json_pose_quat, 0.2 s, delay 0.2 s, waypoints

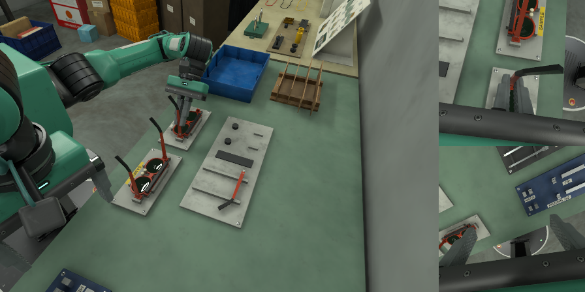R 524 -29 1019, 0 0 -100, 0 -100 0, 110. L 367 356 858, 18 -59 -79, -96 -27 -1, 7. Base. Camera 768 -49 1343, -38 58 -72, 81 58 5
{"right": {"position": [0.524, -0.029, 1.019], "rotation": [0.001, 1.000, 0.000, -0.001], "gripper": 0.110}, "left": {"position": [0.367, 0.356, 0.858], "rotation": [0.193, 0.752, -0.573, 0.264], "gripper": 0.007}, "base": [0.000, 0.000, 0.000]}

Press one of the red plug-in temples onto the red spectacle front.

{"right": {"rotation": [0.000, 1.000, 0.000, 0.000]}, "left": {"position": [0.366, 0.353, 0.844], "rotation": [0.195, 0.754, -0.572, 0.259], "gripper": 0.000}}
